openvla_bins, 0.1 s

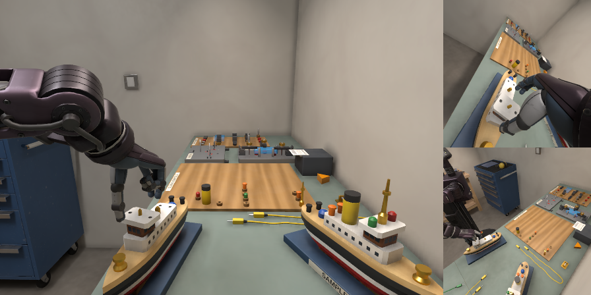R -137 90 430, 2 96 27, 40 -26 88, 69, tips 13 -1 104, 20 80 105, 5 80 105, -9 34 56, -18 33 50. Base. Camera 357, -1 -97 -26

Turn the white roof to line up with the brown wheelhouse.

128 131 128 128 128 128 209 128 131 128 128 125 128 128 126 128 128 128 128 128 128 128 128 128 128
